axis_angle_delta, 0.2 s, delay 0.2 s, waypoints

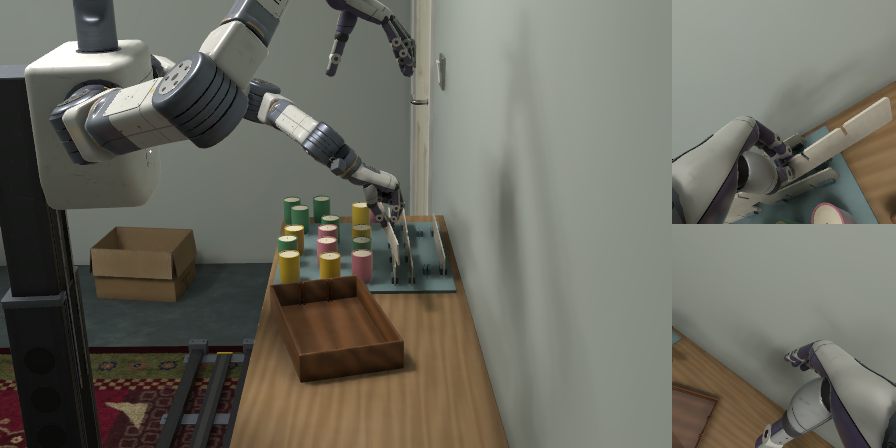R 519 -247 549, 0 0 -100, 100 0 0, 96, tips 15 -12 123, 21 106 124, 4 106 125, -13 107 122, -28 104 102. L 593 145 148, 16 1 -99, -99 -3 -16, 0, tips 15 -41 125, 23 -54 126, 6 -54 125, -10 -42 56, -22 -41 51. Base. Camera 393 -1598 786, 5 94 -34, 100 -6 -2

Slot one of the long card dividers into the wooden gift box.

right position: 0.0 0.0 0.0
left position: -5.9 -8.9 -0.1; rotation: -0.23 0.12 -0.96 1.1; thumb: 0.1 -1.3 -0.5; index: -0.1 0.6 -0.2; middle: 0.0 0.5 -0.2; ring: 0.1 0.0 0.1; little: 0.1 0.1 0.1
base: 0.0 0.1 0.0
